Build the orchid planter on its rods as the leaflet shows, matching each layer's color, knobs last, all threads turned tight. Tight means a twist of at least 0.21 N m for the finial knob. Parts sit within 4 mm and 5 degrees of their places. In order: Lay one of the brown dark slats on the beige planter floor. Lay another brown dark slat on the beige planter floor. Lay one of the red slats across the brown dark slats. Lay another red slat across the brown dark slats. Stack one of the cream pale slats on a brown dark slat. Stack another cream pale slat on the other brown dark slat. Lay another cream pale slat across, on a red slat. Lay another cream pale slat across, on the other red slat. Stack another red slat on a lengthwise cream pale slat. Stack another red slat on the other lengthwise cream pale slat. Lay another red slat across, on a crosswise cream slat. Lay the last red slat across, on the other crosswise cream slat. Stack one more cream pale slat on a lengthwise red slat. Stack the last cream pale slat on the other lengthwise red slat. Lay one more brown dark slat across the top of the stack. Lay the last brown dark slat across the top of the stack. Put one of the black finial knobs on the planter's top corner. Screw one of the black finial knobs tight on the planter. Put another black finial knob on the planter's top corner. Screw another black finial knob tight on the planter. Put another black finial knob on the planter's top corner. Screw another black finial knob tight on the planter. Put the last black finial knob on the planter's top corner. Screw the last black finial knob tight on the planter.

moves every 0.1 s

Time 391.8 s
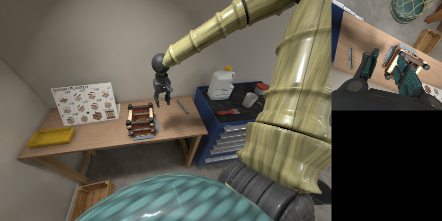C546 R497615383500600500405500469048e592491351 E473546

hold
hold
hold
hold
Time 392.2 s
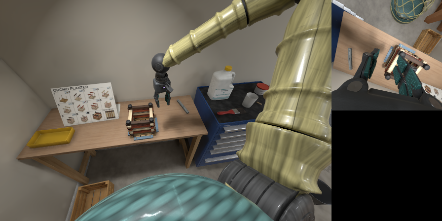C546 R497615383500600500405500469048e592491351 E473546

hold
hold
